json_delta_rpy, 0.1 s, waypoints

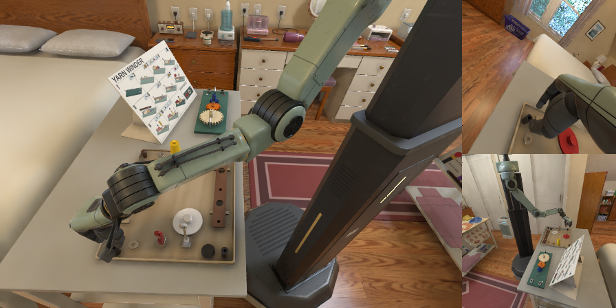R 55 668 78, 0 0 -100, 62 78 0, 17, tips 20 31 149, 21 81 150, 8 53 90, -13 48 80. Base. Camera -282 526 630, 62 -35 -70, -45 -89 5

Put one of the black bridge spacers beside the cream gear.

{"arm": {"position": {"x": 0.8, "y": 0.1, "z": -17.5}, "rotation": {"roll": 0.2, "pitch": 0.1, "yaw": -0.1}, "thumb": {"thumb_x": 0.0, "thumb_y": 0.0, "thumb_z": 0.2}, "index": {"index_x": -0.1, "index_y": 0.4, "index_z": 0.0}, "middle": {"middle_x": 0.1, "middle_y": 0.1, "middle_z": -0.4}, "ring": {"ring_x": 0.0, "ring_y": 0.0, "ring_z": 0.2}}, "base": {"forward": 0.0, "left": -0.1, "turn_left": 0.0}}
